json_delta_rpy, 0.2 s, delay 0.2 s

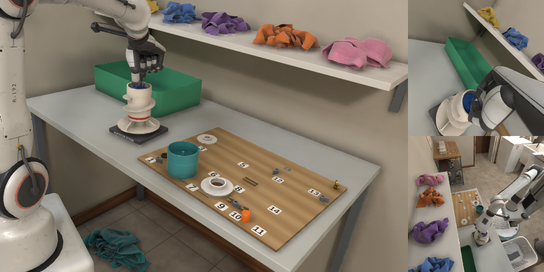R 524 378 184, 4 5 -100, 68 73 6, 2, tips 25 49 155, 26 82 157, 9 64 90, -14 60 80, -31 59 72. Base. Camera 19 -666 572, 54 71 -44, 82 -57 8

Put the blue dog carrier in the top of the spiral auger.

{"arm": {"position": {"x": 0.3, "y": 0.1, "z": -0.9}, "grip": 0.00}}
